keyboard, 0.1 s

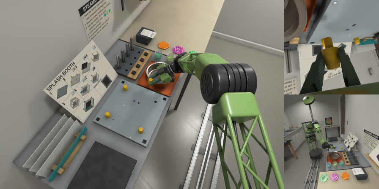R 56 827 614, -80 57 -18, 22 0 -98, 29. Base. Camera 938, 1 84 54, 100 -2 0

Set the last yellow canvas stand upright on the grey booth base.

> x28 B -20 14 -1.1
